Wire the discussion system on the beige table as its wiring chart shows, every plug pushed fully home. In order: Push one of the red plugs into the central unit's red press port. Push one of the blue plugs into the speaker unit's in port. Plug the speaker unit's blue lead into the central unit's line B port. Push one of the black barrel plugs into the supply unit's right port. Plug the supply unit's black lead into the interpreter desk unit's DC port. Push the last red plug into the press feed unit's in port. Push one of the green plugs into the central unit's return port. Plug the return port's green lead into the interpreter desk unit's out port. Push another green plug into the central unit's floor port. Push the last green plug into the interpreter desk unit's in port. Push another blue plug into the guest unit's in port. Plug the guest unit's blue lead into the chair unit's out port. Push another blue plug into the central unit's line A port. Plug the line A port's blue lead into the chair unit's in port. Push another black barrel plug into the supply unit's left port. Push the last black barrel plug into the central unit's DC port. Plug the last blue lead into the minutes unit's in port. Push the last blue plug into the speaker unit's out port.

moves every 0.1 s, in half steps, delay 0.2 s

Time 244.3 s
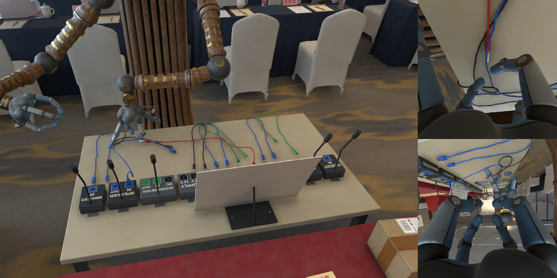C536 R338682538590543508527430566038t500471679i529500679m500529679r471500678e293661635 L411727569499600500577500436024t500522663i646500657m500478663r360500663e514649592

L532494505501464498500
L533494503500464500500e522512517
L535494504500466500500
L535494504500466500500
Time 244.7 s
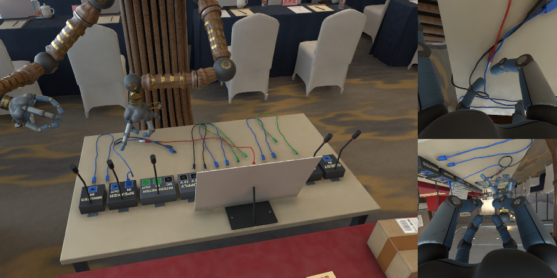C536 R338682538590543508527430566038t500471679i529500679m500529679r471500678e293661635 L418726569499600500592501460024t500522663i646500657m500478663r360500663e520652597

L532494505501464498500
L532494505500464497500
L533494503498464499500
L535492504500464500500
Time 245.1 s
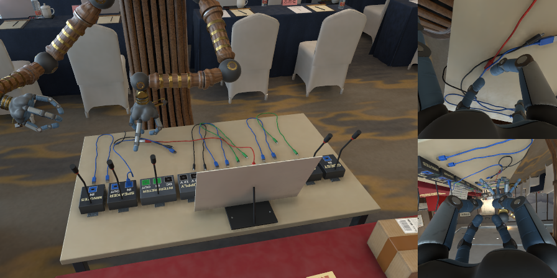C536 R338682538590543508527430566038t500471679i529500679m500529679r471500678e293660635 L425725569500600500599500487024t500522663i646500657m500478663r360500663e525656602

L532492505500466500500
L532492505501466498500
L533492503501464498500e517512521
L535490504500464500500
